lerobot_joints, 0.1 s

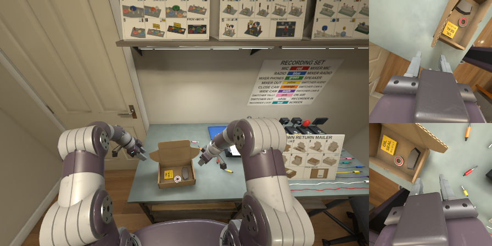R joints 1 9 33 107 34 22 -72, 437 -147 159, 22 21 -95, 65 -76 -1, 45. L joints 14 20 35 79 29 50 -106, 491 209 175, 8 -36 -93, -95 -30 3, 45. Torso joints 770. Base. Head -4 40. Camera 28 -6 797, 77 -5 -64, -7 -100 0
{"right_j1.pos": 0.9, "right_j2.pos": 8.6, "right_j3.pos": 33.4, "right_j4.pos": 106.5, "right_j5.pos": 34.3, "right_j6.pos": 22.1, "right_j7.pos": -72.5, "right_grip.pos": 48, "left_j1.pos": 13.9, "left_j2.pos": 19.6, "left_j3.pos": 35.3, "left_j4.pos": 79.0, "left_j5.pos": 29.1, "left_j6.pos": 50.3, "left_j7.pos": -105.6, "left_grip.pos": 48, "t1.pos": 770.2, "forward.pos": 0.0, "left.pos": 0.0, "turn_left.pos": 0.0, "pan.pos": -4.0, "tilt.pos": 39.6}

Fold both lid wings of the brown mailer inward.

{"right_j1.pos": 7.9, "right_j2.pos": 13.3, "right_j3.pos": 31.3, "right_j4.pos": 97.6, "right_j5.pos": 30.2, "right_j6.pos": 33.9, "right_j7.pos": -86.2, "right_grip.pos": 48, "left_j1.pos": 13.8, "left_j2.pos": 19.3, "left_j3.pos": 35.5, "left_j4.pos": 79.2, "left_j5.pos": 29.4, "left_j6.pos": 49.7, "left_j7.pos": -105.7, "left_grip.pos": 48, "t1.pos": 770.2, "forward.pos": 0.0, "left.pos": 0.0, "turn_left.pos": 0.0, "pan.pos": -4.0, "tilt.pos": 39.6}
